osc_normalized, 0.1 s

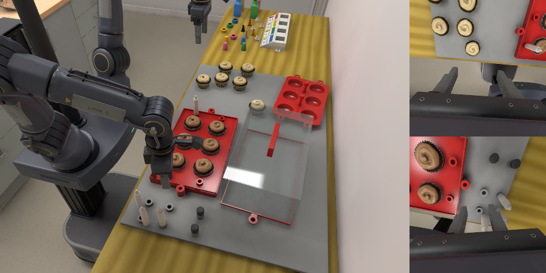R 444 -239 145, 0 0 -100, 30 -95 0, 40. L 383 334 261, 0 0 -100, 0 -100 0, 75. Base. Camera 665 -670 800, -18 67 -72, 97 26 0

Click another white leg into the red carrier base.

[0.009, -0.114, -0.016, -0.005, -0.001, -0.023, 0.28, 0.000, -0.002, 0.001, 0.000, 0.000, 0.000, -0.36, 0.000, 0.000, 0.000]
